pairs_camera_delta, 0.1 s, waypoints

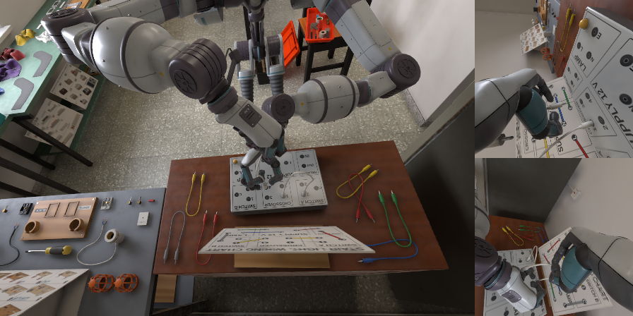R 66 -15 553, 16 49 86, 77 48 -42, 0, tips 24 49 134, 28 65 136, 9 56 78. L 90 96 701, 35 94 6, 94 -35 -3, 15, tips 24 -32 134, 26 -81 135, 9 -54 93. Base. Camera 799, -16 -48 -86

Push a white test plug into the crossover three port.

R: position x=-1 y=+1 z=+0 thumb thumb_x=+3 thumb_y=+17 thumb_z=-10 index index_x=+4 index_y=-15 index_z=-10 middle middle_x=+0 middle_y=+0 middle_z=+0 | L: position x=+0 y=+1 z=+1 grip=-5 thumb thumb_x=+0 thumb_y=-2 thumb_z=+0 index index_x=+1 index_y=+5 index_z=+0 middle middle_x=+0 middle_y=-1 middle_z=+0 | base forward=+0 left=+0 turn_left=+0.0
